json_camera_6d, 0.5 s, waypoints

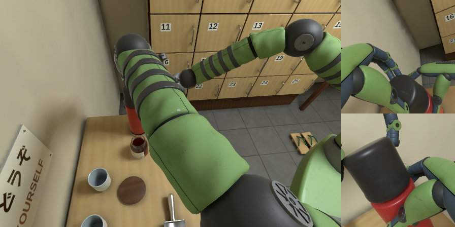R -141 -10 725, -54 84 -2, -83 -53 18, 73, tips 14 -3 147, 23 83 144, 6 86 144. L -133 -82 641, -5 61 79, 48 71 -52, 74, tips 14 2 145, 22 -87 144, 6 -87 145. Camera 720, 5 -62 -78
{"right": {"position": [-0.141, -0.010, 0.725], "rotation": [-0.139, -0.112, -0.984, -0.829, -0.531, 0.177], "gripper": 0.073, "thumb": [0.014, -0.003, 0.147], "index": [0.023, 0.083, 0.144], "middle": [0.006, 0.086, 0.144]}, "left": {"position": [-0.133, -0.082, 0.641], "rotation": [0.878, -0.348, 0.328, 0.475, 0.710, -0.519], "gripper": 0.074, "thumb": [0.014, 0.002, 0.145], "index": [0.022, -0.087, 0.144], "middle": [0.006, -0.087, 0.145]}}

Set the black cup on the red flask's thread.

{"right": {"position": [-0.141, -0.009, 0.725], "rotation": [-0.138, -0.115, -0.984, -0.830, -0.528, 0.178], "gripper": 0.057, "thumb": [0.016, 0.027, 0.150], "index": [0.021, 0.056, 0.138], "middle": [0.006, 0.068, 0.140]}, "left": {"position": [-0.134, -0.079, 0.642], "rotation": [0.900, -0.314, 0.301, 0.432, 0.726, -0.535], "gripper": 0.059, "thumb": [0.015, -0.030, 0.148], "index": [0.020, -0.059, 0.139], "middle": [0.006, -0.072, 0.141]}}
